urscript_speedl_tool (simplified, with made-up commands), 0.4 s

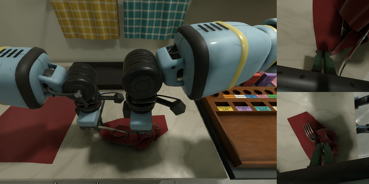R 10 340 182, 2 100 0, -3 0 -100, 8. L -143 393 219, -2 100 0, 0 0 -100, 7. Base. Head 0 45. Camera 1206, 0 71 71, 100 0 0

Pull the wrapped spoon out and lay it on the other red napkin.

right: speedl(in_tool([0.005, -0.001, -0.005, 0.00, 0.00, 0.00]), a=5)
right: rq_move(242)
left: speedl(in_tool([0.000, 0.000, 0.000, 0.00, 0.00, 0.00]), a=5)
left: rq_move(235)
set_base([0.000, 0.000, 0.000])
set_head([0.00, 0.00])
